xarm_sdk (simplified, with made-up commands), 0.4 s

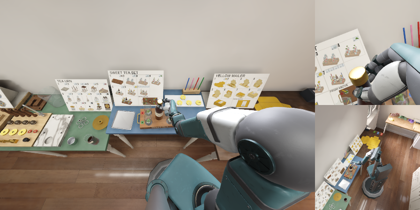R 265 463 230, -20 84 -50, 97 22 0, 22, tips 15 27 125, 21 64 125, 4 64 126. Base. Head 44 57. Camera -10 222 792, 38 38 -84, 70 -71 0
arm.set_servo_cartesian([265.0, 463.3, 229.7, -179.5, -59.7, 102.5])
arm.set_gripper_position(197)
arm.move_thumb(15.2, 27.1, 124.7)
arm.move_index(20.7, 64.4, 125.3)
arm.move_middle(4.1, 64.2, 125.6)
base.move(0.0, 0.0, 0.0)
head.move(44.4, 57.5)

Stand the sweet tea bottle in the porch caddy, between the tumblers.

arm.set_servo_cartesian([265.0, 462.9, 222.7, -179.4, -59.9, 102.7])
arm.set_gripper_position(67)
arm.move_thumb(18.5, 47.3, 119.1)
arm.move_index(20.3, 52.5, 121.4)
arm.move_middle(4.1, 57.0, 123.0)
